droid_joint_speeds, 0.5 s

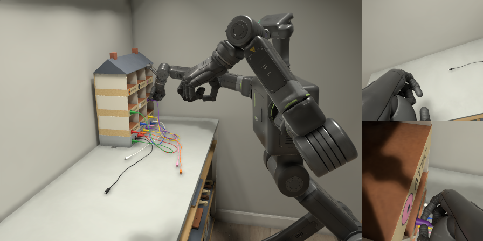R joints 95 64 -83 60 62 -77 118, 581 -624 174, 56 15 -82, -26 -90 -34, 0, tips 14 37 106, 18 57 109, 7 45 63, -10 44 56, -22 42 51. L joints 117 82 -58 116 107 -98 47, 333 326 402, 0 -29 -96, -100 0 0, 10, tips 17 -29 106, 18 -65 108, 6 -43 74, -10 -40 66, -21 -39 59. Torso joints 250. Base. Camera 365 1132 602, 2 -95 -30, -100 -2 -1

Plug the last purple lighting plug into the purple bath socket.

[-0.01, 0.06, 0.01, 0.08, 0.00, -0.03, 0.03, 1.00, -0.014, -0.052, 0.040, -0.013, 0.052, 0.043, 0.000, 0.000, 0.000, 0.000, 0.000, 0.000, 0.000, 0.000, 0.000, 0.00, 0.00, 0.00, 0.00, 0.00, 0.00, 0.00, 0.89, 0.000, 0.000, 0.000, 0.000, 0.000, 0.000, 0.000, 0.000, 0.000, 0.000, 0.000, 0.000, 0.000, 0.000, 0.000, 0.000, 0.000, 0.000, 0.002]
